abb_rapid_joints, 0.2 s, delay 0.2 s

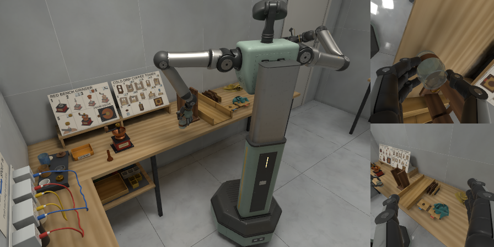R joints 6 71 27 109 -67 33 152, 522 -342 568, 51 79 -34, 85 -52 6, 126, tips 0 -75 145, 23 74 147, 0 74 147, -23 74 147. L joints 10 100 -84 133 11 -46 -50, 259 459 138, 39 21 -90, 59 69 42, 53, tips 0 34 145, 23 -29 146, 0 -37 147, -23 -28 146. Torso joints 865. Base. Camera -1170 658 997, 84 -13 -52, -17 -99 -3
T_ROB_R: MoveAbsJ [5.6,71.5,27.1,109.0,-66.6,33.1,152.5], vmax, fine, tool0;
T_ROB_R: g_MoveTo 126.1;
T_ROB_R: Set_thumb [0.0,-75.3,145.1];
T_ROB_R: Set_index [23.0,73.6,146.7];
T_ROB_R: Set_middle [0.0,73.6,146.7];
T_ROB_R: Set_ring [-23.0,73.6,146.7];
T_ROB_L: MoveAbsJ [10.3,99.5,-84.4,133.1,10.5,-45.7,-50.1], vmax, fine, tool0;
T_ROB_L: g_MoveTo 52.9;
T_ROB_L: Set_thumb [0.0,33.5,144.6];
T_ROB_L: Set_index [23.0,-29.4,146.4];
T_ROB_L: Set_middle [0.0,-37.0,147.1];
T_ROB_L: Set_ring [-23.0,-28.5,146.1];
Set_torso [864.5];
Set_base [0.0,0.0,0.0];

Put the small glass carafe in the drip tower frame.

T_ROB_R: MoveAbsJ [5.7,71.5,26.9,109.2,-66.4,33.0,152.7], vmax, fine, tool0;
T_ROB_L: MoveAbsJ [10.3,99.6,-84.4,133.0,10.6,-45.4,-50.1], vmax, fine, tool0;
T_ROB_L: g_MoveTo 37.9;
T_ROB_L: Set_thumb [0.0,22.1,142.6];
T_ROB_L: Set_index [23.0,-25.4,145.8];
T_ROB_L: Set_middle [0.0,-22.3,145.0];
T_ROB_L: Set_ring [-23.0,-25.7,145.6];
Set_base [1.6,-84.6,-4.0];
